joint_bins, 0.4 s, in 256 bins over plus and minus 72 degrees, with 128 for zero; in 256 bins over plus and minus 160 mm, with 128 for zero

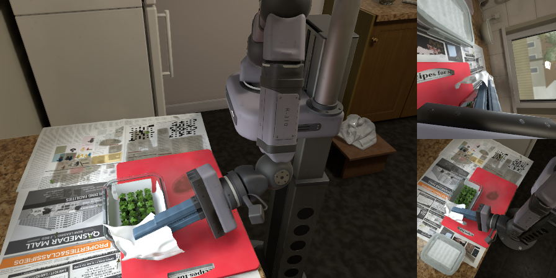R joints -80 49 113 -110 68 91, 383 440 77, 94 26 -25, 31 -26 91, 2. Torso joints 844. Camera 303 845 570, -8 -81 -58, -99 11 0

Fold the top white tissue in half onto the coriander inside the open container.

129 119 133 129 126 139 8 128
